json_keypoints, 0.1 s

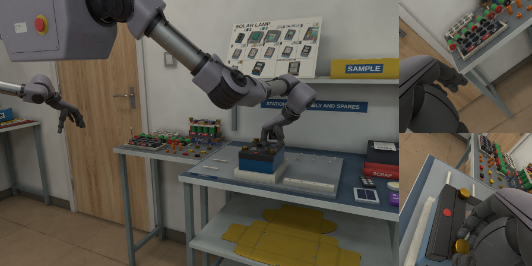R 461 -491 128, 0 -1 -100, 30 95 -1, 17, tips 15 32 124, 22 67 125, 5 62 125, -11 40 66, -27 37 59. L 275 360 178, 0 0 -100, -100 0 0, 96, tips 15 12 123, 26 -105 124, 5 -106 125, -16 -106 122, -40 -102 103. Base. Camera -596 -771 451, 85 47 -23, 48 -88 -3
{"right": {"points": [460.9, -490.0, 248.0, 455.0, -509.4, 128.3, 466.2, -473.6, 127.8], "thumb": [14.7, 32.2, 124.1], "index": [22.3, 67.0, 125.0], "middle": [5.0, 62.3, 125.5], "ring": [-11.3, 40.2, 65.5], "little": [-27.0, 37.4, 59.4]}, "left": {"points": [274.8, 360.3, 298.4, 216.8, 360.2, 178.4, 332.8, 360.2, 178.3], "thumb": [15.0, 12.0, 123.1], "index": [25.9, -105.4, 124.4], "middle": [5.0, -106.2, 125.3], "ring": [-16.1, -106.4, 121.7], "little": [-39.7, -102.0, 103.2]}, "base": [0.0, 0.0, 0.000]}

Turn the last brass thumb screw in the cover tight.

{"right": {"points": [459.0, -489.8, 248.9, 452.1, -496.5, 128.9, 466.3, -482.4, 128.9], "thumb": [17.1, 49.2, 118.3], "index": [21.3, 59.7, 123.0], "middle": [5.0, 54.4, 121.6], "ring": [-11.3, 40.2, 63.0], "little": [-27.0, 37.4, 56.9]}, "left": {"points": [274.6, 359.8, 298.2, 216.5, 359.7, 178.2, 332.5, 359.8, 178.2], "thumb": [15.0, 11.9, 123.1]}, "base": [0.0, -0.1, 0.000]}
